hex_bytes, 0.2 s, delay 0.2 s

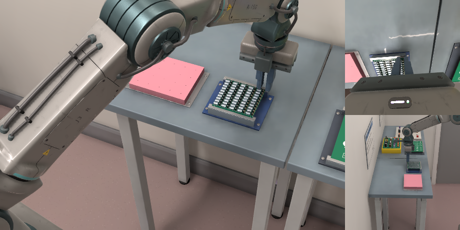R 162 805 777, 0 100 0, 91 0 -42, 9. Camera 1651, -4 76 65, 100 5 0

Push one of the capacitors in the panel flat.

7E47F183D800800800E9A
